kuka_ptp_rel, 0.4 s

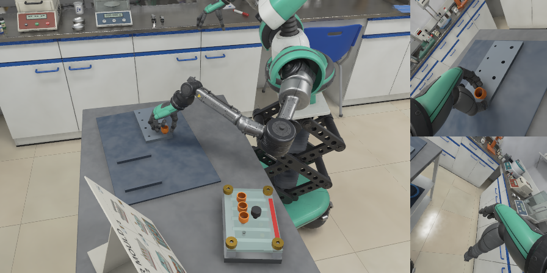R joints 16 79 38 137 86 -99 40, 390 -308 207, 0 0 -100, 100 0 0, 96, tips 15 -12 123, 21 106 124, 4 106 125, -13 107 122, -28 104 102. L joints 56 70 -37 114 61 -70 30, 554 294 42, 1 -1 -100, -99 13 -1, 37, tips 15 -21 124, 23 -73 126, 6 -73 125, -10 -40 66, -21 -39 59. Torso joints 162. Base. Camera 398 1369 844, 0 -79 -61, -100 -2 3

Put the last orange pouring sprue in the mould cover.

L: GRIP(21.6)
L: SET_thumb({thumb_x 0.1, thumb_y -6.6, thumb_z 0.1})
L: SET_index({index_x 0.0, index_y 7.5, index_z 0.1})
L: SET_middle({middle_x 0.0, middle_y 7.2, middle_z 0.0})
